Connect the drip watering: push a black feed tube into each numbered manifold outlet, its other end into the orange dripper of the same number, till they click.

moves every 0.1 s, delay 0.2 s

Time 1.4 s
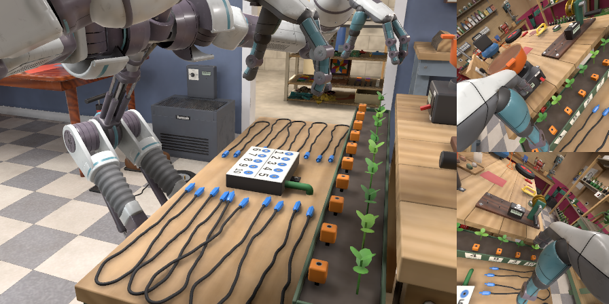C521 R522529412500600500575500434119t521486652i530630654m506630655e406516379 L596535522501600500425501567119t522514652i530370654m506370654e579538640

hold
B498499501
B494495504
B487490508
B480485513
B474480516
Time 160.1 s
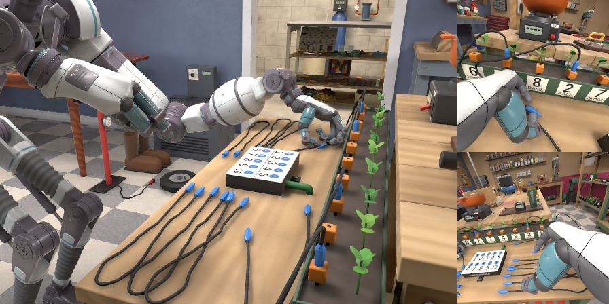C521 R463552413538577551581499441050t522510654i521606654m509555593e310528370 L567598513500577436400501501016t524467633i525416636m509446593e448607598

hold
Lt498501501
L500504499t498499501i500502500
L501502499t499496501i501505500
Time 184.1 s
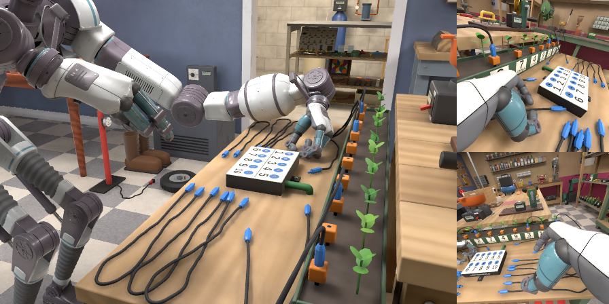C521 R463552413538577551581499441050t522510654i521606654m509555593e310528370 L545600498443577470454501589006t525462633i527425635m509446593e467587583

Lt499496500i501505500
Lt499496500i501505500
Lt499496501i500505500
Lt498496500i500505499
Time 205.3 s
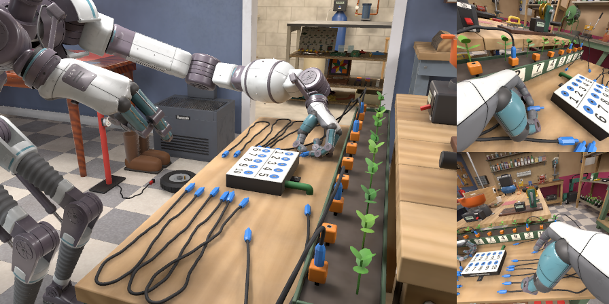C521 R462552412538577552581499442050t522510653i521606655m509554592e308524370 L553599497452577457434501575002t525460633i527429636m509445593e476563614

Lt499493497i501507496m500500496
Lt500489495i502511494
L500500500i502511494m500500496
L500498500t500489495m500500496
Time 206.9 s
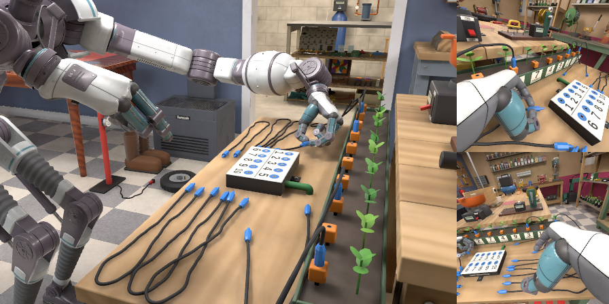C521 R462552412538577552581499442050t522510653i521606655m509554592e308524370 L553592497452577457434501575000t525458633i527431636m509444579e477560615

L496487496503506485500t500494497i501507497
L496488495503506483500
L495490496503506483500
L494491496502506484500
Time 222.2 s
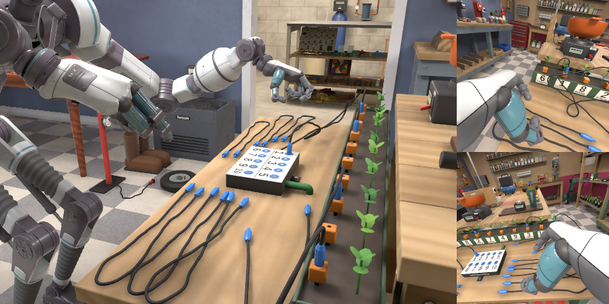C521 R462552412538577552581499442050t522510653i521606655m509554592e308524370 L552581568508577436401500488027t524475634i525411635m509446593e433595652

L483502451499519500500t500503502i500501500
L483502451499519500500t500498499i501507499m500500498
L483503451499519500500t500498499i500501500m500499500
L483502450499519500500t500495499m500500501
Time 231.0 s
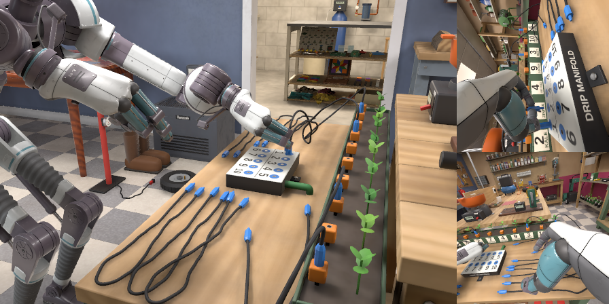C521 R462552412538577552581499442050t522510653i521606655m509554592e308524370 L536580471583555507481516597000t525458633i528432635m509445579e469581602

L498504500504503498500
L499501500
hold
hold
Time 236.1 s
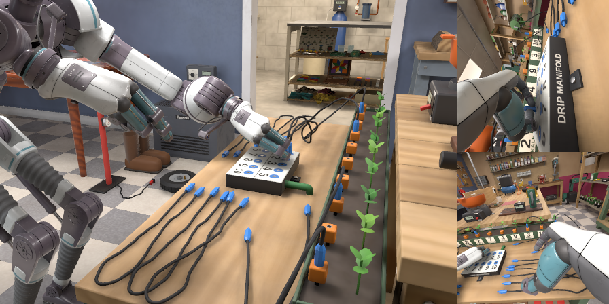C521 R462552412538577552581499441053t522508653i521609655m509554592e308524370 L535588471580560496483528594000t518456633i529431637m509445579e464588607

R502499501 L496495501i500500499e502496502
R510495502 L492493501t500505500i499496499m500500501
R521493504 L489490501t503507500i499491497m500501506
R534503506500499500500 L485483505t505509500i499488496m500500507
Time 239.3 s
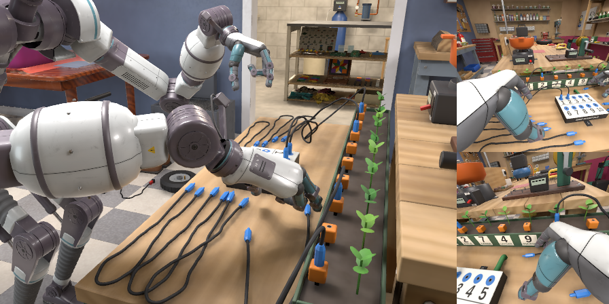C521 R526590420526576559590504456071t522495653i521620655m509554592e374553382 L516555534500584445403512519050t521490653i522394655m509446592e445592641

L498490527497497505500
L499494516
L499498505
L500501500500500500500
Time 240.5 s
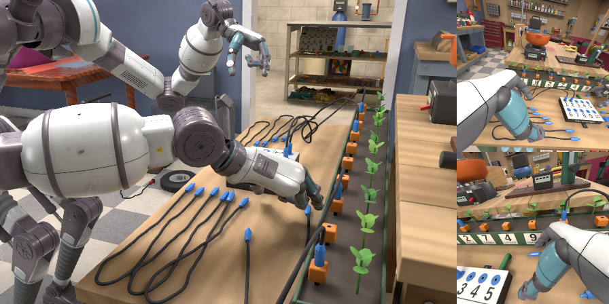C521 R528592425525577559590504456071t522495653i521620655m509554592e377555384 L515550548494577436401501510050t521490653i522394655m509446592e439592647

R497504499500498500500
R493501498500495500500
R489501496500491500500
R487501494500487500500e496498497
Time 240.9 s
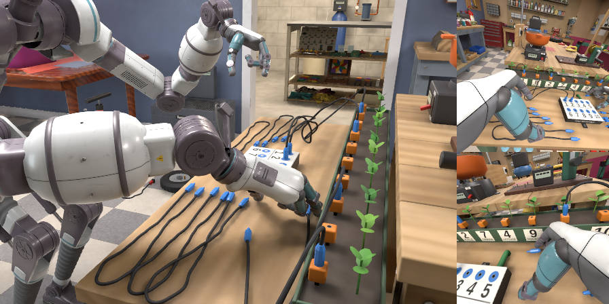C521 R528595425525577559590504457072t522495653i521621655m509554592e376556384 L515550548494577436401501510050t521490653i522394655m509446592e440592647

R486501493500485500500e498498498
R486501494500485501500
R488501496500487501500
R490501497501490501500i499498500
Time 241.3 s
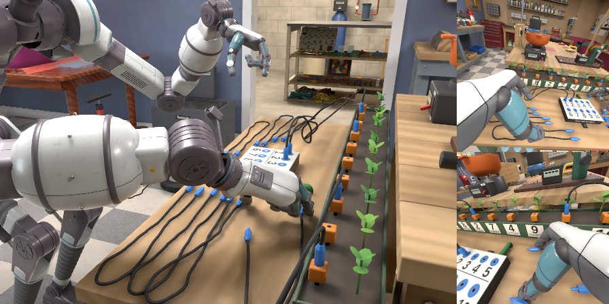C521 R522596423515577562596504473072t522495653i522621654m509554592e374556383 L515550548494577436401501510050t521490653i522394655m509446592e440592647

R493500498
Ri499497500
R500501500500500500500i499497501
hold
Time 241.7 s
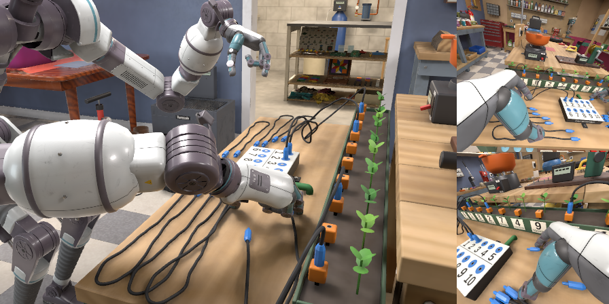C521 R517595422505576564599504487072t522495653i522621654m509554592e374557383 L515550548494577436401501510050t521490653i522394655m509446592e440592647

hold
hold
R500501500i500499500
Rt500502500i500500499
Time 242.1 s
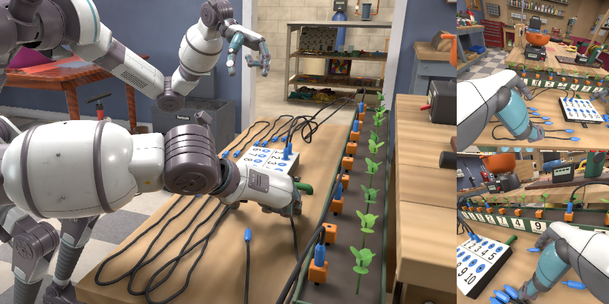C521 R517595422506576564599503487071t522495653i521619655m509554592e374557383 L515550548494577436401501510050t521490653i522394655m509446592e440592647

R503500500t500505500i500497500
R505498499t500508500i500493500
R507498499t500510500i500491500
R508499499t500510500i500490500
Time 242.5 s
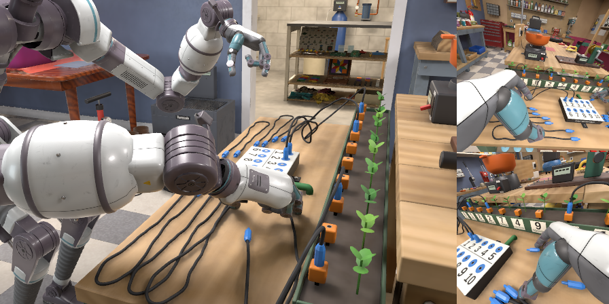C521 R518595422506576564599504487068t522498653i521619654m509554592e374557383 L515550548494577436401501510050t521490653i522394655m509446592e440592647

R508501500t500509498i500490497
R507503500t500510492i500490492
R508506502499501499500t502511485i502490487
R508509503499501498500t502510483i503491484
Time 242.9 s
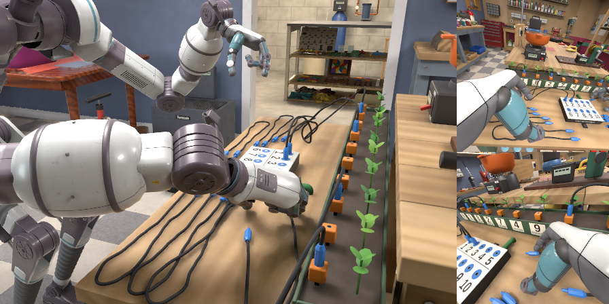C521 R521595421505576564599504487049t522510653i521605654m509554592e377557385 L515550548494577436401501510050t521490653i522394655m509446592e440592647

R508509504500500498500t501507488i502492489
R509508503500500498500t500507495i502492495
R508505501500501498500i501497499
R507502499499501498500t500504500i500496500
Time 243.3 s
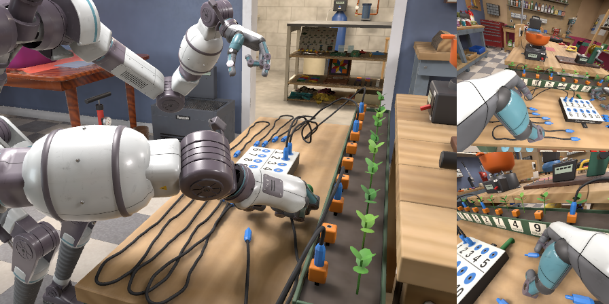C521 R524598422507577564599502486028t524524635i524592636m509554592e380559387 L515550548494577436401501510050t521490653i522394655m509446592e440592647

R506500499t500502501i500499500
R505500500500500499500t501501499i501493499m500500499
R503503500t500500499i500498500m500500501
R501505499t500503499i500499500
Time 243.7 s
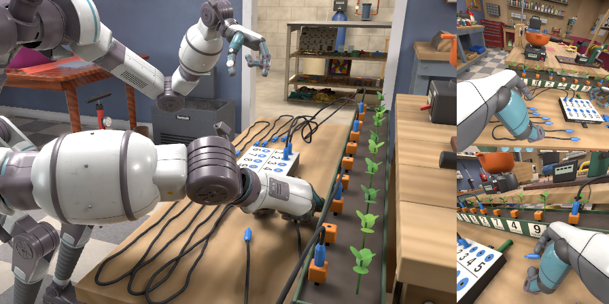C521 R527600422509577563599500486021t524529634i525586635m509554592e382560388 L515550548494577436401501510050t521490653i522394655m509446592e440592647

R500505499t500505499i500496499m500500499
Rt500510497i501490496m500499496
Rt500512496i502488495
Rt499498501i499505502m499501502
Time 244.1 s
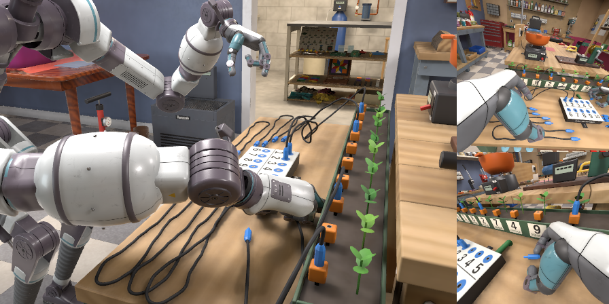C521 R528600422510577564599499486016t525532633i526583635m509554592e383561389 L515550548494577436401501510050t521490653i522394655m509446592e440592647

Rt499493503i498511504m499501505
Rt499490504i498512504
Rt498493503i499504501m500501503
Rt498494502
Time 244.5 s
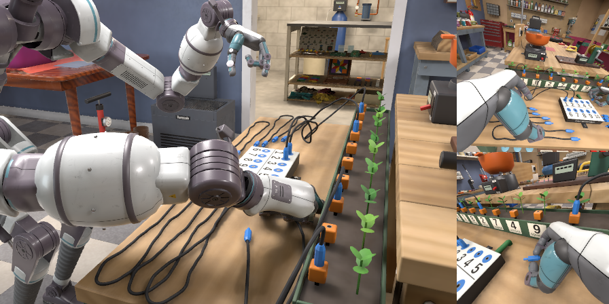C521 R528600422510577563599499486011t525536632i526582635m508554592e383561389 L515550548494577436401501510050t521490653i522394655m509446592e440592647

Rt498496501i500501500
Rt499502500i500497499m500500498
R500504500500501500500t499506498i501493497m500499496
R501504500500505500500t500510497i502490496e495496495
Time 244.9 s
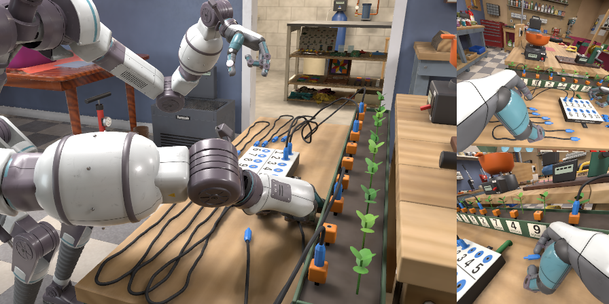C521 R528600422510577563599499486017t525532633i525585635m508555594e383561389 L515550548494577436401501510050t521490653i522394655m509446592e440592647

R501503500500511500500t500510497i502491497m500500496
R501501500500514500500t500508498m501500496
R501501501500515500500t500505499i500496499m501500496
R501500501500515500500i500496500m500500496
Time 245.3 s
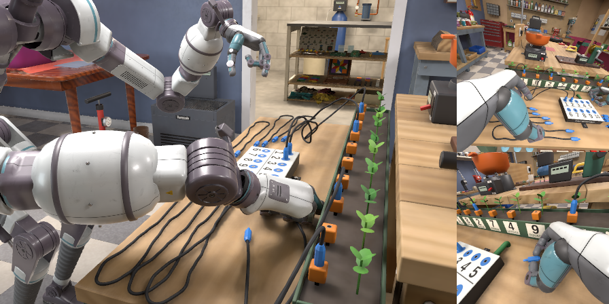C521 R529601422515577562597499478003t525541630i527575632m508554589e381559387 L515550548494577436401501510050t521490653i522394655m509446592e440592647

R501500501500515500500t500502500m500500496
R502500501500515500500t500505499i501495499m500500496
R502500502500514500500t500506499i501494499m500500496
R502501502500509500500t500506498i501494498m500501497
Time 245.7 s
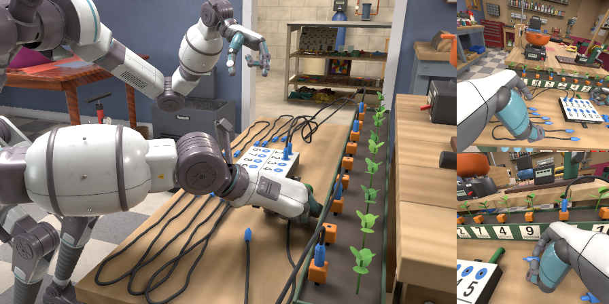C521 R530601422528577557590499457000t525544630i527573632m509554584e377557384 L515550548494577436401501510050t521490653i522394655m509446592e440592647

R501503501t500508497i501492497
Rt500508497i501493497m500502498
R500503500i501492497
Rt500508497
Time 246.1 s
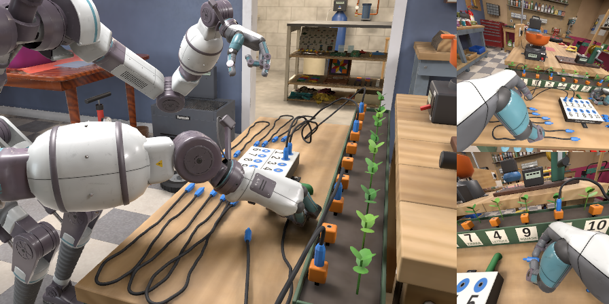C521 R531601422536577553583499445000t525545631i527572633m509555580e376559385 L515550548494577436401501510050t521490653i522394655m509446592e440592647

hold
R500501500
R500498500
R500495500e500495498
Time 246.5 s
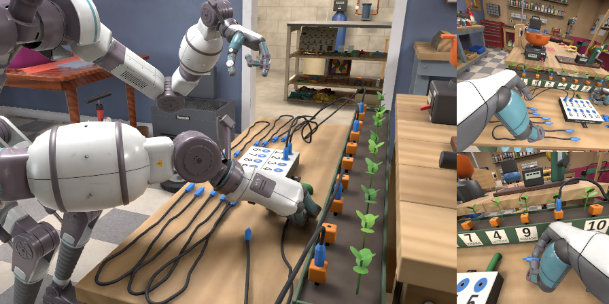C521 R531600422536577553583499445000t525545632i527572634m509556578e376559385 L515550548494577436401501510050t521490653i522394655m509446592e440592647

R500492500t500505498i501494497e500494498
R500490500t500502499i501497499e500496499
R500489500e500496499
R500489500e500495498
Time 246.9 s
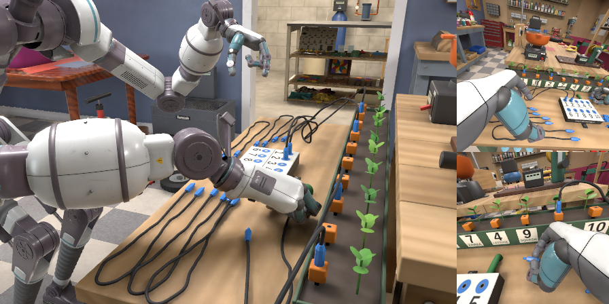C521 R531599422536577553583499445000t525545632i527572634m509556578e376557384 L515550548494577436401501510050t521490653i522394655m509446592e440592647

R500489500t500504499i500496499e500495498
R500493500e500497499
Re500498500
R500500500
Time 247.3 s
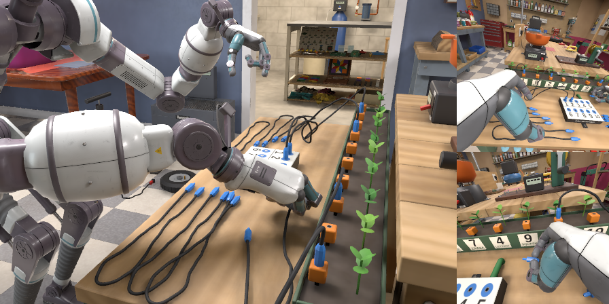C521 R531594422536577553583499445000t524545632i527572635m509556578e376555383 L515550548494577436401501510050t521490653i522394655m509446592e440592647

Rt501505498i501495498
hold
hold
R500493502497498498500
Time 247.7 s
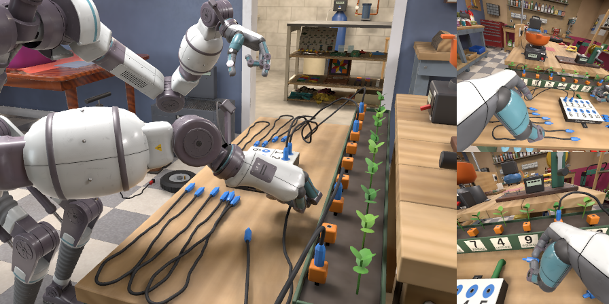C521 R531593422536577553583499445000t524545633i527572635m509556578e376555383 L515550548494577436401501510050t521490653i522394655m509446592e439592647

R500487504494495495500t501506498i501494497
R500486506491492493500
R499490507488490493500
R500491509487489492500t501506497
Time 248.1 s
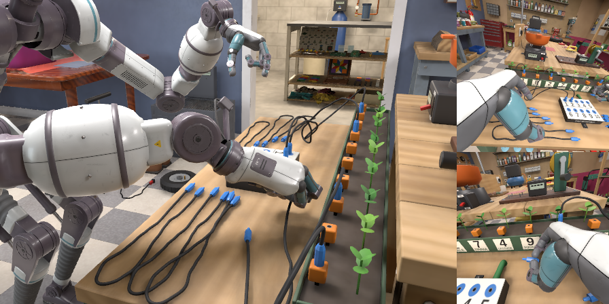C521 R531590423537578551585494448000t524545633i527571635m509556578e376554383 L515550548494577436401501510050t521490653i522394655m509446592e439592647

R500492509487489492500
R500493509488490492500
R500494509488490491500e499493497
R500495509487489491500e499492497
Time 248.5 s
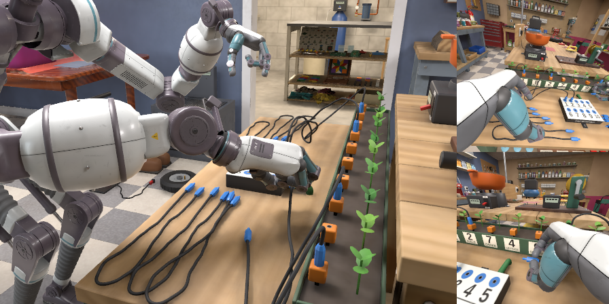C521 R531587426538582542590476465000t525545633i527572635m509556578e375552382 L515550548494577436401501510050t521490653i522394655m509446592e439592647

R500495508487489492500
R500495508488489492500
R499495509488489492500
R499496509488489492500
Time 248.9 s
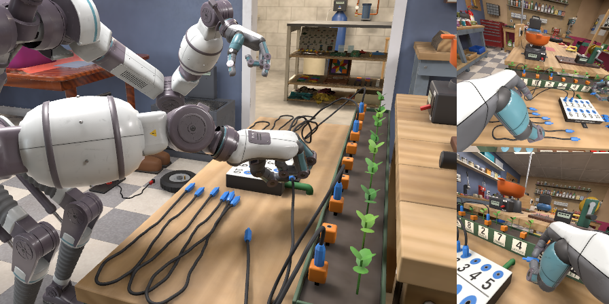C521 R531585429543584532590459485000t525545633i527572635m509556578e374550381 L515550548494577436401501510050t521490653i522394655m509446592e439592647

R499496509487489492500
R500496509487489492500
R499497510488489492500
R499496510488490492500
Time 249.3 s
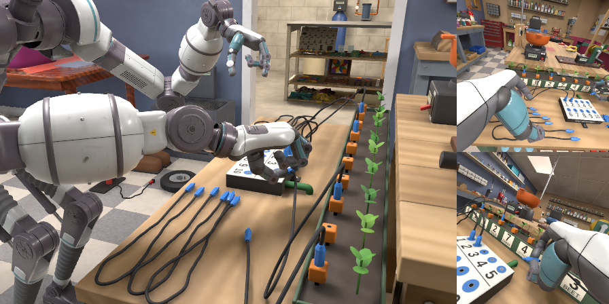C521 R531583433549584523585448509000t525545633i527571635m509556578e374546380 L515550548494577436401501510050t521490653i522394655m509446592e439592647

R499496510488490492500e505478497
R499496511487489492500e508468497
R499496511487489492500t500507497i501493496
R498496511487489492500t500506498i501494497
